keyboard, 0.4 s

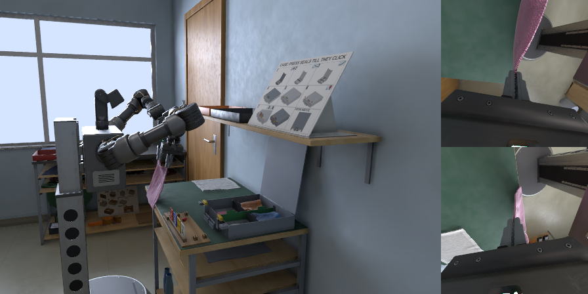R -277 392 1664, -25 96 12, -90 -19 -39, 2. L -364 396 1871, -14 98 -17, -91 -19 -37, 3. Base. Camera 1381, 0 17 99, 100 -1 0

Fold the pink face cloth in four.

R> d47 f4 w20 i2 e1 l5 z2 L> d47 f4 w20 i2 q1 l5 z3
